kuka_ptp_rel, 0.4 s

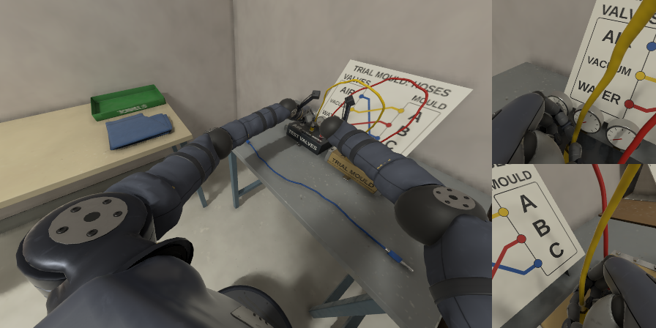R joints 86 -14 -101 31 -141 81 -26, 775 -9 100, 72 7 -69, 12 -99 1, 0, tips 19 39 105, 20 49 106, 6 43 71, -10 41 64, -21 39 57. L joints 71 22 -60 45 59 -34 58, 834 169 92, 35 -61 -71, -90 -42 -8, 0, tips 18 -35 106, 19 -53 108, 6 -44 68, -10 -41 61, -21 -40 55. Torso joints 613. Base. Camera 114 47 506, 57 40 -72, 58 -81 0

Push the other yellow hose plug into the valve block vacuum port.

R: PTP_REL {A1 -0.07, A2 -0.02, A3 -0.03, A4 -0.08, A5 -0.01, A6 -0.08, A7 0.02}
R: SET_thumb({thumb_x 0.0, thumb_y 2.9, thumb_z -2.1})
R: SET_index({index_x 0.4, index_y -1.6, index_z -2.2})
R: SET_middle({middle_x 0.1, middle_y 0.3, middle_z -4.3})
R: SET_ring({ring_x -0.9, ring_y -0.1, ring_z -4.4})
R: SET_little({little_x 0.6, little_y 0.0, little_z -2.6})
L: PTP_REL {A1 -0.20, A2 0.04, A3 0.04, A4 0.12, A5 -0.06, A6 0.35, A7 0.07}
L: GRIP(0.5)
L: SET_thumb({thumb_x 0.3, thumb_y -2.3, thumb_z -1.0})
L: SET_index({index_x 0.3, index_y 2.9, index_z -1.7})
L: SET_middle({middle_x 0.2, middle_y 0.1, middle_z 0.9})
